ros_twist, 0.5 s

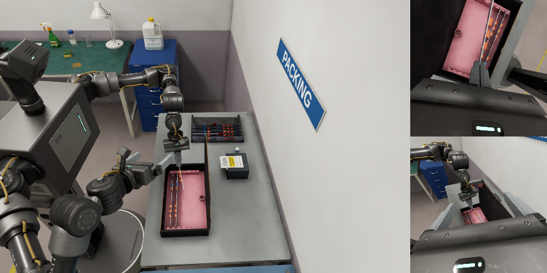R 472 -121 481, 31 89 -34, 94 -22 27, 110. L 502 99 177, 12 -40 -91, -95 -30 1, 0. Base. Camera 664 -607 1086, -4 70 -71, 100 8 2

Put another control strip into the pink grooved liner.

right_twist: {linear: {x: 0.000, y: 0.000, z: 0.000}, angular: {x: 0.00, y: 0.00, z: 0.00}}
right_gripper: {position: 0.110}
left_twist: {linear: {x: 0.036, y: -0.145, z: -0.151}, angular: {x: -0.01, y: -0.01, z: -0.28}}
left_gripper: {position: 0.000}
cmd_vel: {linear: {x: 0.000, y: 0.000}, angular: {z: 0.000}}
